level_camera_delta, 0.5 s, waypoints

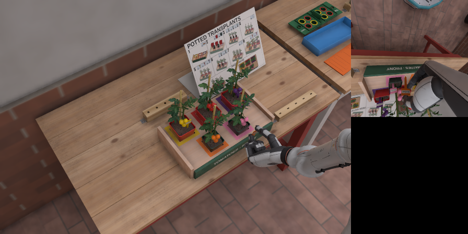R 312 1169 748, -29 16 94, -46 84 -29, 11, tips 21 44 177, 22 87 178, 9 64 89, -15 61 80, -31 59 72. Base. Camera 2119, 0 82 58, 100 0 0

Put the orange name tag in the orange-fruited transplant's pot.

R409497482500499503489t501506499i501492498m500500500r501500500l501500500 B500500500
